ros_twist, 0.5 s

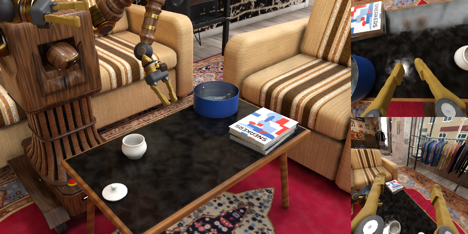R 455 -38 948, 64 76 -7, 75 -65 -14, 100. L 445 271 564, 62 8 -78, 17 -99 3, 25. Camera 1381 -459 1189, -67 54 -51, 64 77 -2

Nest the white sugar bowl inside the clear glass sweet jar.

right_twist: {linear: {x: 0.000, y: 0.000, z: 0.000}, angular: {x: 0.00, y: 0.00, z: 0.00}}
right_gripper: {position: 0.100}
left_twist: {linear: {x: 0.027, y: -0.236, z: -0.002}, angular: {x: -0.15, y: 0.13, z: -0.18}}
left_gripper: {position: 0.025}
